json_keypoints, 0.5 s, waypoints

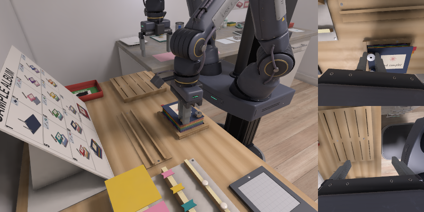R 374 -120 167, 0 0 -100, -100 -1 0, 110. L 451 211 62, 0 0 -100, -14 -99 0, 20. Base. Camera 722 581 413, -37 -74 -56, -89 46 -2
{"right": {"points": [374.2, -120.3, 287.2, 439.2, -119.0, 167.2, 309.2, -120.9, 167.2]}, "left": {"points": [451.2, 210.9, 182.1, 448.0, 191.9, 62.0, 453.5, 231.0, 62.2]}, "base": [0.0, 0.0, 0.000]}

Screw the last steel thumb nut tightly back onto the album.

{"right": {"points": [374.1, -120.0, 287.3, 439.1, -118.8, 167.3, 309.2, -120.7, 167.3]}, "left": {"points": [451.3, 210.6, 182.4, 437.6, 204.7, 62.3, 465.2, 217.5, 62.4]}, "base": [-0.1, 0.0, 0.000]}
